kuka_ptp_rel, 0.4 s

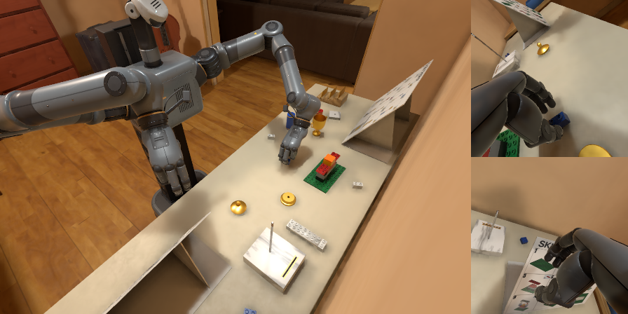R joints 116 90 -87 111 -94 86 -113, 514 -224 1066, 1 0 -100, 91 -40 1, 44, tips 17 17 123, 26 77 124, 6 77 125, -13 40 66. L joints 83 88 -96 112 134 -43 -61, 510 238 797, 0 -4 -100, -21 98 -4, 31, tips 17 -23 124, 26 -70 125, 6 -70 125, -13 -40 67. Torso joints 519. Base. Camera 903 -375 1512, -54 46 -70, 69 72 -6

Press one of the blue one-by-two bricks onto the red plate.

L: PTP_REL {A1 -1.67, A2 -1.08, A3 -0.08, A4 -0.86, A5 -0.20, A6 1.17, A7 -1.10}
L: GRIP(31.3)
